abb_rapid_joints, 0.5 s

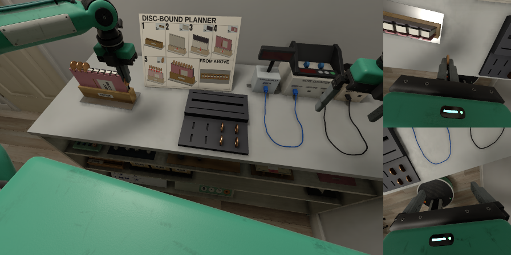R joints 100 58 -83 118 -78 101 -118, 486 -271 1012, 0 0 -100, 0 -100 0, 110. L joints 105 67 -102 110 96 -90 48, 529 374 937, 0 0 -100, 9 -100 0, 4. Torso joints 546. Base. Camera 124 20 1326, 55 16 -82, 27 -96 0
T_ROB_R: MoveAbsJ [99.7,58.4,-82.7,118.5,-78.0,101.1,-118.4], vmax, fine, tool0;
T_ROB_R: g_MoveTo 110.0;
T_ROB_L: MoveAbsJ [105.1,66.8,-102.1,110.2,96.1,-89.5,47.8], vmax, fine, tool0;
T_ROB_L: g_MoveTo 3.6;
Set_torso [545.8];
Set_base [0.0,0.0,0.0];

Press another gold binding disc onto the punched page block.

T_ROB_R: MoveAbsJ [99.7,58.4,-82.7,118.4,-78.0,101.2,-118.4], vmax, fine, tool0;
T_ROB_L: MoveAbsJ [107.2,72.0,-102.0,96.3,95.1,-93.7,28.4], vmax, fine, tool0;
T_ROB_L: g_MoveTo 0.0;
